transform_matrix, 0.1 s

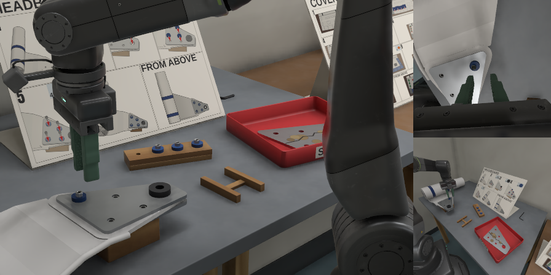R 337 307 96, 0 0 -100, 100 3 0, 30. Base. Camera -519 575 530, 81 -44 -40, -47 -88 1
matrix: -0.025 1.000 0.003 0.337 1.000 0.025 0.000 0.307 0.000 0.003 -1.000 0.096; gripper: 0.030
base: 0.000 0.000 0.000

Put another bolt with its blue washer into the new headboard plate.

matrix: -0.467 0.884 0.002 0.361 0.884 0.467 0.000 0.278 -0.001 0.002 -1.000 0.100
